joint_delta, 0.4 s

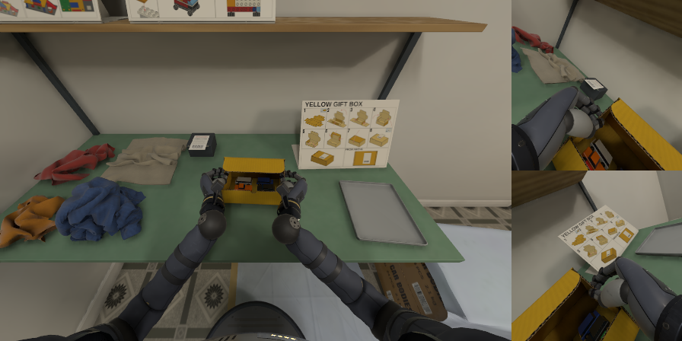R joints 12 17 -46 119 -49 -77 137, 542 -102 125, 88 35 -31, 39 -91 9, 0, tips 17 41 124, 23 55 126, 8 55 127, -12 44 120, -27 49 109. L joints 6 15 -34 120 -43 -62 128, 555 113 128, 84 -44 -30, -49 -87 -10, 0, tips 17 -41 123, 20 -56 126, 2 -53 126, -13 -47 122, -28 -49 109. Torso joints 661. Base. Head 0 46. Camera 128 0 575, 70 0 -72, 0 -100 0

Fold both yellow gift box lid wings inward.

R492504492493488520517501t500533483i497478490m496483491r500500500l501500500 L490507497492493526515500t503469483i500523489m502513493r502505497l500500500 B500500500
